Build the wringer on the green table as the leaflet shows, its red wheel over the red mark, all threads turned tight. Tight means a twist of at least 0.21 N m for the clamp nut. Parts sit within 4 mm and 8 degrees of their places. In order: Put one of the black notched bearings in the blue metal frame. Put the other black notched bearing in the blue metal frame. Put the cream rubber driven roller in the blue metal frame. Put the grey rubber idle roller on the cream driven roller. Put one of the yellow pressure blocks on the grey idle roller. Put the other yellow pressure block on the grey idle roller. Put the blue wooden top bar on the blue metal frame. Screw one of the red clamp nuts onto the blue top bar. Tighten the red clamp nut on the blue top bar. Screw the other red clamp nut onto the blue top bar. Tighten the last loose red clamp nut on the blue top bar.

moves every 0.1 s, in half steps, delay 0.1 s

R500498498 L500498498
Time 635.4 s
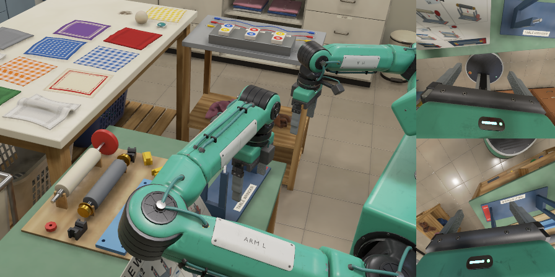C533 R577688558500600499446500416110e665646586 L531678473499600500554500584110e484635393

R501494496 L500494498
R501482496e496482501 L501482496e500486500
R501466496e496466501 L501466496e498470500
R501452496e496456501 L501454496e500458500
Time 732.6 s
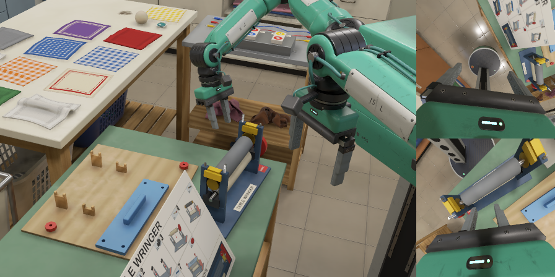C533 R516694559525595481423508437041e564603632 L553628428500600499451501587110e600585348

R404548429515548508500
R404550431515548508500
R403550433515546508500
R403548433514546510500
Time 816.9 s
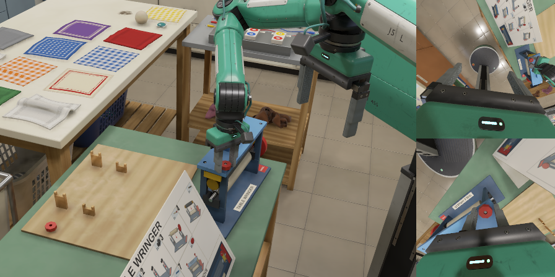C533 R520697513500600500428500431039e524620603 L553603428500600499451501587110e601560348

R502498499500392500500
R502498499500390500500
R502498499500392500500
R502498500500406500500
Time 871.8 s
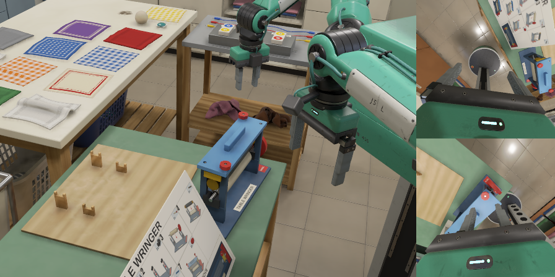C533 R536669580500600501589499546046e606578629 L553628428500600499451501587110e600586348

done
